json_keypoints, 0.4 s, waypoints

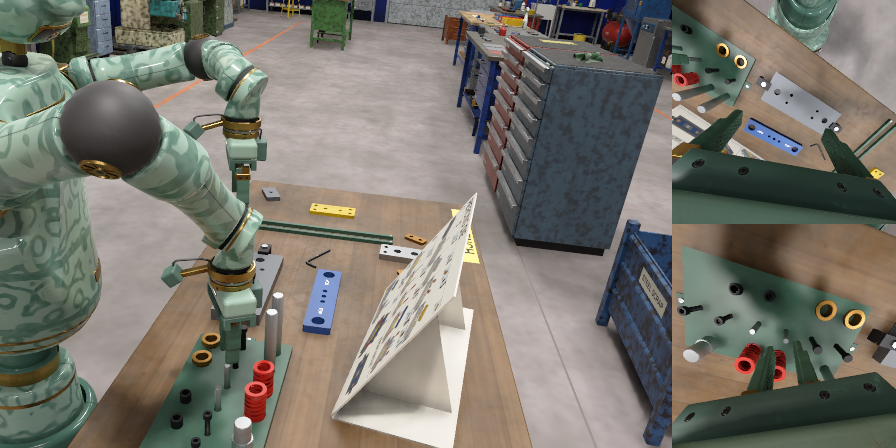R 379 -279 92, -1 -1 -100, -19 98 -1, 25. L 412 -25 242, 0 0 -100, 0 100 0, 110. Base. Camera 327 -1037 663, 24 88 -42, 97 -22 9
{"right": {"points": [380.8, -278.1, 212.1, 383.6, -301.5, 92.3, 375.3, -257.3, 91.9]}, "left": {"points": [411.9, -24.8, 361.6, 411.9, 40.2, 241.6, 411.9, -89.8, 241.5]}, "base": [0.0, 0.0, 0.000]}

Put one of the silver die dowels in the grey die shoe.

{"right": {"points": [377.5, -277.1, 169.2, 382.4, -299.6, 49.3, 373.6, -255.5, 49.1]}, "left": {"points": [411.4, -24.5, 361.7, 411.3, 40.5, 241.6, 411.4, -89.5, 241.7]}}
